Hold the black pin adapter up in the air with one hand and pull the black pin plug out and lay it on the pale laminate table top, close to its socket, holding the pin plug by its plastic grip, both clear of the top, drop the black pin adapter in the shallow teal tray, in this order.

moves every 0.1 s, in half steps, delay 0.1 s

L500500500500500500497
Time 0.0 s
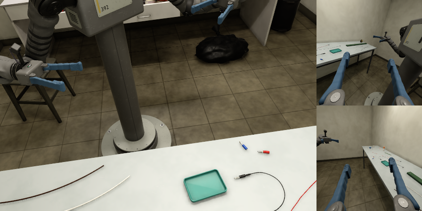C545 R418620411599507487489482402124e337657490 L536617496429507430429495571124e527650593

R510504496 L503504492500500497500
R525508488501502501492 L507510478499498493490
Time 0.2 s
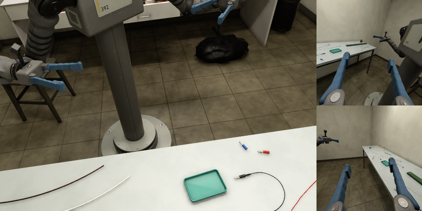C545 R418620411599507487489482402124e337657490 L536617496429507430429495571124e527650593

R553518475504504504500 L515520454496496484500
R579528462505508509486 L521530429495492474483
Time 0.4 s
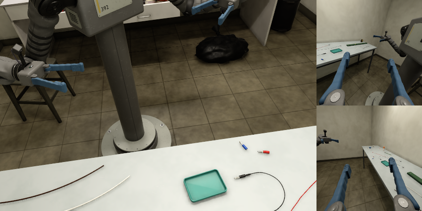C545 R420621410599507487488482402124e337657489 L537618494430508429429497570116e528650592

R601534453508508512500 L529540408493490466500
R612538448508510512481e540526425 L532544397492488461493e528500442
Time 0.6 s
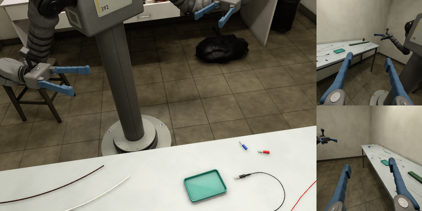C545 R427623406598510485487483402124e338658486 L538621488432512428428503569106e530649590

R618540445508510512500e548526420 L532546391492488459500e524502437
R620542444508512512494e560526420 L534546389492488459493e519502436
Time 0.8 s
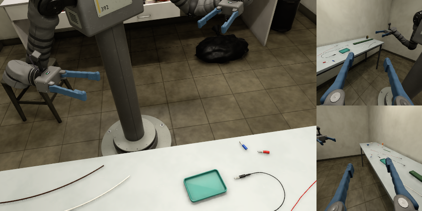C545 R436627402598513483485485402105e341660479 L541624479435517426427513567099e532649585

R620542444508512514500e563524417 L534546392490488457500e517502438
R620542444508512514494e571522418 L535544394490486457493
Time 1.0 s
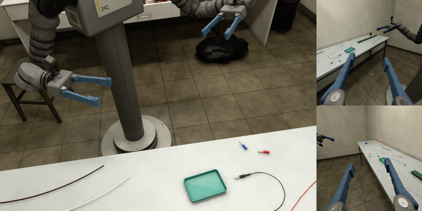C545 R446630397597517481483487402099e346662473 L544628470440523423427523564092e534649580

R620542444508512514500e579518421 L534544395490486457500
R620542444508512514494e588516424 L532544397490486457493
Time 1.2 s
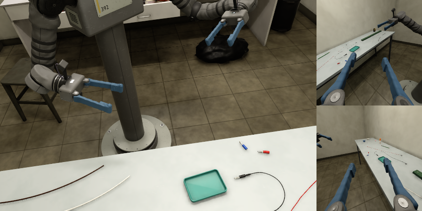C545 R456633393595521478480489403093e351664466 L546632462445527421428533561085e536649575

R620542444509512513500 L534542398490486457500
R621542445509512513494 L532542399490486457493
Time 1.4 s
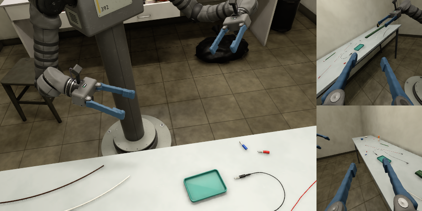C545 R466637388594525476478490403087e358666460 L549635453451531418431543558078e536649570

R621542445509512513500 L532542399492486456500
R621542445508512514495e610500445 L532542399493486457493
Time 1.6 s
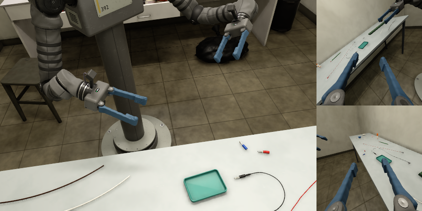C545 R476640384592529474475492403081e366667454 L552639445458534416435553554071e537649565

R620542444508512514500e615496451 L532542399492486459500
R620544444509512513494 L532540399492488459493
